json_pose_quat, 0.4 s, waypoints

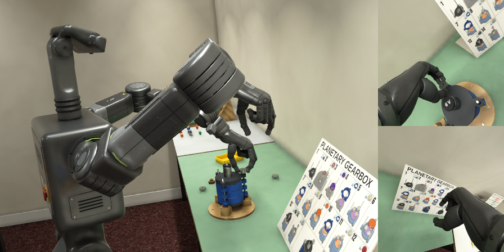R 415 -240 352, 0 0 -100, 70 -71 0, 21, tips 15 22 124, 15 72 126, 6 44 74, -10 40 66, -22 39 59. L 530 34 141, -1 0 -100, -86 52 1, 19, tips 16 -29 124, 23 -63 125, 6 -62 125, -10 -40 59, -21 -40 53. Base. Camera -137 -1047 628, 40 88 -24, 89 -44 -12
{"right": {"position": [0.415, -0.240, 0.352], "rotation": [0.000, -0.925, -0.379, 0.000], "gripper": 0.021, "thumb": [0.015, 0.022, 0.124], "index": [0.015, 0.072, 0.126], "middle": [0.006, 0.044, 0.074], "ring": [-0.010, 0.040, 0.066], "little": [-0.022, 0.039, 0.059]}, "left": {"position": [0.530, 0.034, 0.141], "rotation": [0.002, 0.491, -0.871, -0.002], "gripper": 0.019, "thumb": [0.016, -0.029, 0.124], "index": [0.023, -0.063, 0.125], "middle": [0.006, -0.062, 0.125], "ring": [-0.010, -0.040, 0.059], "little": [-0.021, -0.040, 0.053]}, "base": [0.000, 0.000, 0.000]}

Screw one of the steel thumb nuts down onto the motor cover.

{"right": {"position": [0.416, -0.241, 0.352], "rotation": [0.000, -0.925, -0.379, -0.001], "thumb": [0.015, 0.021, 0.124], "index": [0.015, 0.071, 0.126], "little": [-0.021, 0.039, 0.059]}, "left": {"rotation": [0.002, 0.202, -0.979, 0.002], "gripper": 0.004, "thumb": [0.015, -0.040, 0.121], "index": [0.023, -0.057, 0.123], "middle": [0.006, -0.058, 0.123], "ring": [-0.010, -0.041, 0.057], "little": [-0.021, -0.041, 0.051]}, "base": [0.001, 0.000, 0.000]}
